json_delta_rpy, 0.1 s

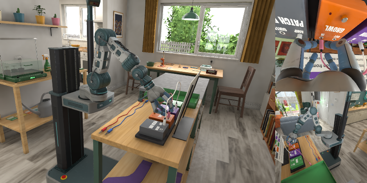R 658 -39 123, 64 16 -75, 34 82 46, 41, tips 0 -30 157, 29 0 158, 0 30 157, -30 0 157. Base. Camera 899 -949 517, -41 86 -31, 89 45 6

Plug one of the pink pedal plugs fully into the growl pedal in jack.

{"arm": {"position": {"x": 0.1, "y": 0.0, "z": 0.6}, "rotation": {"roll": -0.1, "pitch": 0.2, "yaw": 0.3}}}
